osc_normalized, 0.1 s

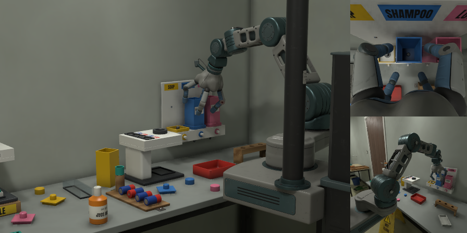R 651 -248 222, 48 -5 -87, -68 -66 -33, 95, tips 0 -62 157, 63 0 157, 0 52 157, -52 0 157. Base. Camera -803 1274 528, 71 -68 -16, -69 -72 -1

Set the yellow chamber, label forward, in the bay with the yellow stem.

[-0.016, 0.002, 0.044, 0.000, 0.000, 0.000, -0.19, 0.000, 0.000, 0.000, 0.000, 0.000, 0.000, 0.000, 0.010, -0.001, 0.000, 0.000, 0.000, 0.000, 0.000, 0.000]
